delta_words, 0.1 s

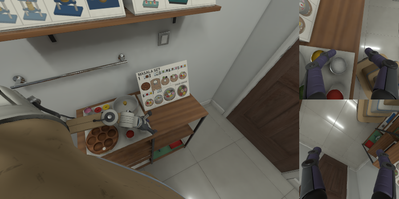R 491 291 -55, 0 100 0, -84 0 55, 126, tips 0 -74 146, 0 74 147. L 8 654 353, 48 81 32, 56 0 -83, 67, tips 0 45 146, 0 -39 146. Base. Head 33 49. Camera 758, 0 76 65, 100 0 0

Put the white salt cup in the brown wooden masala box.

R right 0 tipaway 0 L left 21 down 7 away 6 tipaway 1 ccw 8 tipright 1 close 6t500497500i500505500 B500500500 E500500
